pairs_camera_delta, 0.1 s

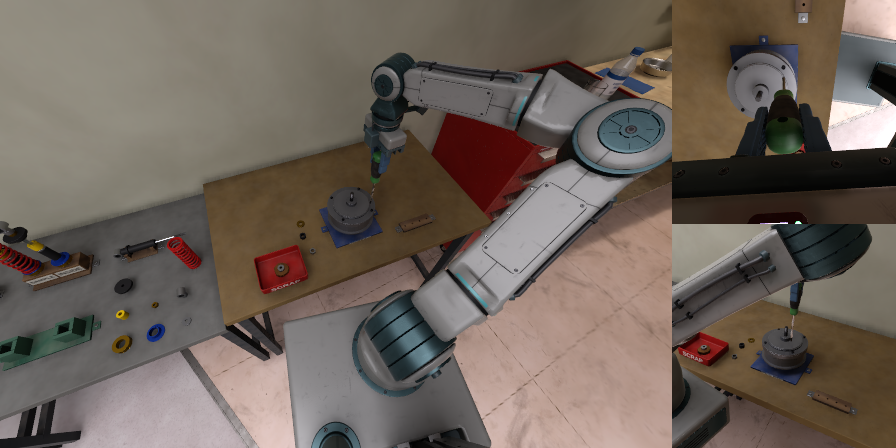R 113 -161 697, 0 56 83, 44 74 -50, 31. Base. Head -12 55. Camera 797, 0 -57 -82

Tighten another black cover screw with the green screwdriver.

position x=+4 y=+16 z=+18 rotation rx=-0.1 ry=-6.1 rz=-9.5 grip=-9 | base forward=+0 left=+0 turn_left=+0.0 | head pan=+0.1 tilt=+0.0
